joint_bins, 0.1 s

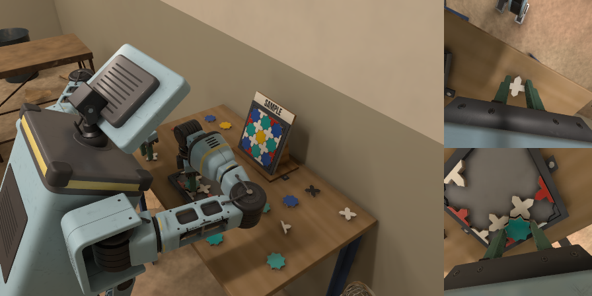R joints 116 15 -80 110 88 -100 117, 410 -1 46, 0 1 -100, -39 -92 -1, 51. L joints 128 64 -94 140 93 -89 -90, 353 246 32, 0 0 -100, -25 97 0, 30. Torso joints 343. Base. Camera -11 -806 878, 45 66 -60, 83 -56 0

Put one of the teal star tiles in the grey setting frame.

127 128 127 128 127 129 128 108 126 128 127 128 125 129 127 69 128 128 128 128
